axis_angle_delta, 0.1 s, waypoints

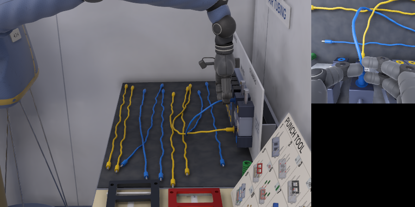R 932 -286 166, 4 0 -100, 0 100 0, 0, tips 0 -12 158, 15 7 160, -15 12 159. Base. Camera 775 -1791 821, -5 91 -40, 100 4 -3

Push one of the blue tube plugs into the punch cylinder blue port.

position: 0.4 0.0 0.0; rotation: -0.01 0.18 -0.98 0.5; gripper: 0.1; thumb: 0.0 1.2 -0.8; index: 0.0 -1.0 -0.6; middle: 0.0 -1.0 -0.5
base: 0.0 0.0 0.0
